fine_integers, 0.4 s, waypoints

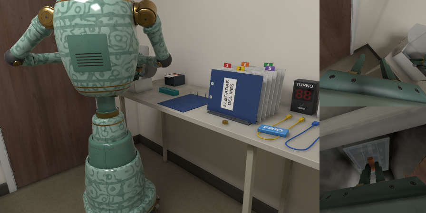R 511 -73 47, 33 30 -90, -67 75 0, 14. L 437 265 164, 78 -24 -58, -18 -97 17, 45. Base. Camera -1213 -380 437, 95 7 -32, 6 -100 -5
51061,-7340,4721,-9635,25254,2270,1376,43721,26472,16396,25936,-1164,13031,4466,0,0,0

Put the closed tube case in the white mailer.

50947,-7383,4274,-9672,25400,2264,2986,43786,26465,16351,25940,-1160,13020,4466,-5,10,1
